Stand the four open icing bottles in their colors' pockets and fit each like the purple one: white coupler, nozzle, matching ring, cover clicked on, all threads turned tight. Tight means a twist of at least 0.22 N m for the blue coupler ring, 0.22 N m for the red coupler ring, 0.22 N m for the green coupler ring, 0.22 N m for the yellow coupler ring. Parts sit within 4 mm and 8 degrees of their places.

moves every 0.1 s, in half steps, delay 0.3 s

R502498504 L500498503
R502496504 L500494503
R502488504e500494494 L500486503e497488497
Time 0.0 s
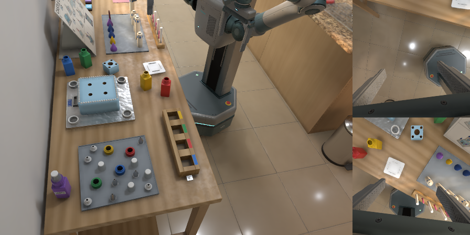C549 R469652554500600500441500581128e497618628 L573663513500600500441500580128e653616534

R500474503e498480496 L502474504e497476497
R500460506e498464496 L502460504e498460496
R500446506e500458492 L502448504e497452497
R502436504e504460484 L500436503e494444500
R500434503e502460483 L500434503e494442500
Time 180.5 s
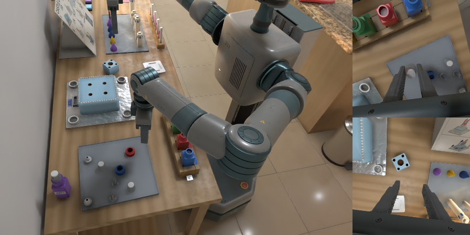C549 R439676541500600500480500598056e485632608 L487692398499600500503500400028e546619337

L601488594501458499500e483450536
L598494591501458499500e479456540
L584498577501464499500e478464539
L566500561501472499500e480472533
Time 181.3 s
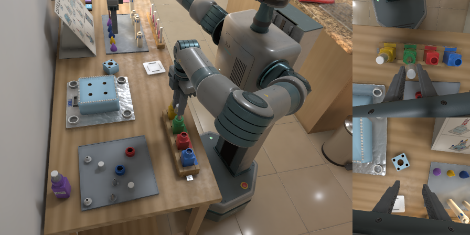C549 R439676541500600500480500598056e485632608 L516686426499600499546500411028e543603347

hold
hold
L503516500
L503534500
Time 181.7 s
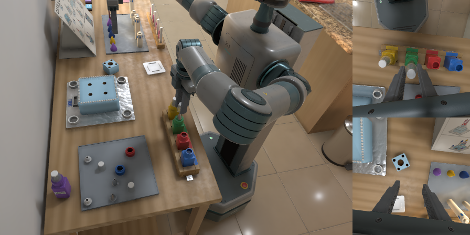C549 R439676541500600500480500598056e485632608 L518686427500600500548500412028e543602348

L503548500
L501550499
L503544500
L503536500
L503530500
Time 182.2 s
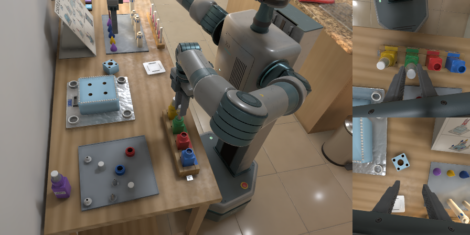C549 R439676541500600500480500598056e485632608 L518691428500600500547500412028e541605348

L503526500e491514498
L503518500
L503516500
hold
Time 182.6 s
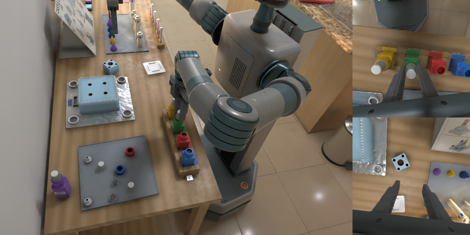C549 R439676541500600500480500598056e485632608 L518698428500600500548500412029e538609348

hold
hold
hold
L503502500
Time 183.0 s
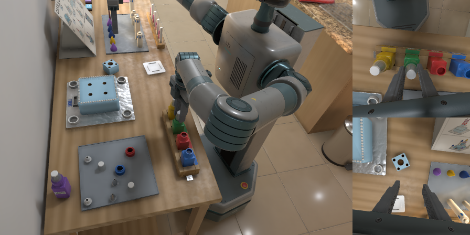C549 R439676541500600500480500598056e485632608 L518699427500600500548500412030e538609348

L503494500
L503486500
L503478500
L503480500
hold
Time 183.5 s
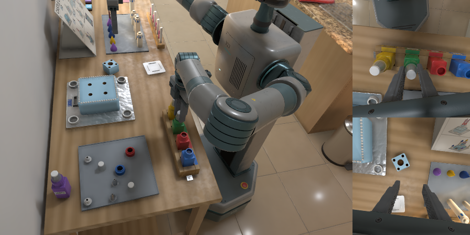C549 R439676541500600500480500598056e485632608 L518699427500600500547500412030e538609348

hold
hold
hold
L503508500
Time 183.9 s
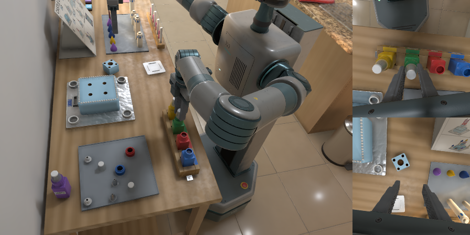C549 R439676541500600500480500598056e485632608 L518696428500600500547500412030e539608348

L503516500
L503520500
L503514500500500500510
L503506500500500500508
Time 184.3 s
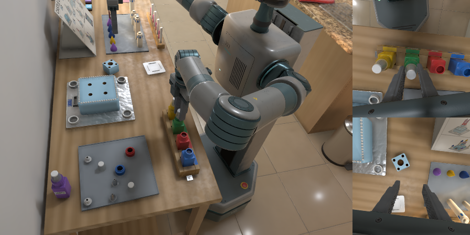C549 R439676541500600500480500598056e485632608 L517697428500600500547500412030e539608348

hold
hold
hold
hold
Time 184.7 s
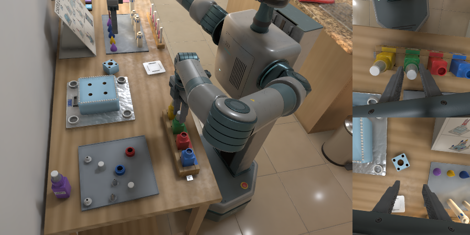C549 R439676541500600500480500598056e485632608 L517699428501600500548500412038e538610348

L501494499
L503480500
L504462498
L504448498e520466499
L504444498
L503458500
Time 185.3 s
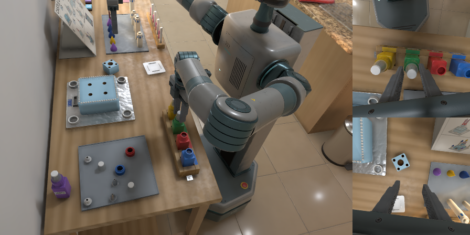C549 R439676541500600500480500598056e485632608 L517697428501600500548500412038e538609348

L503476500
hold
L501498499500500500474
hold
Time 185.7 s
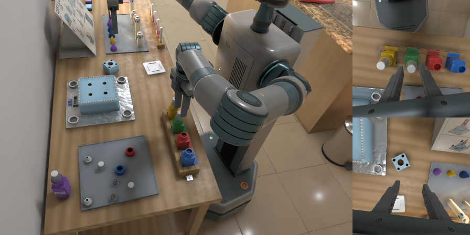C549 R439676541500600500480500598056e485632608 L518689428500600500547500412038e541604348

hold
hold
hold
hold
